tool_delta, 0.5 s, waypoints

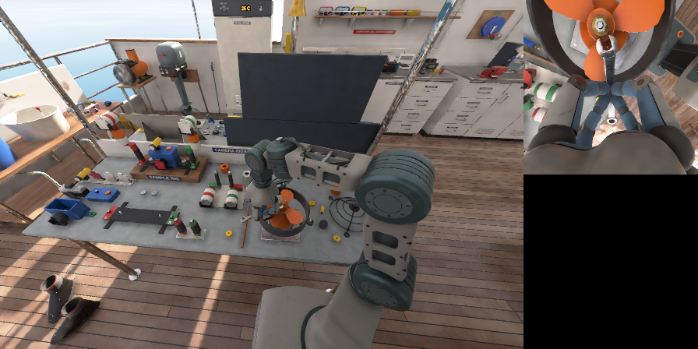R 1 556 364, 0 100 0, -40 0 -92, 10, tips 0 -15 154, 14 0 154, 0 14 154, -14 0 154. Base. Head 9 45. Camera 736, 0 71 71, 100 0 0

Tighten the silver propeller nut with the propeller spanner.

R480472499501500539490t500513493i479500487m500478487r521500487 B500500500
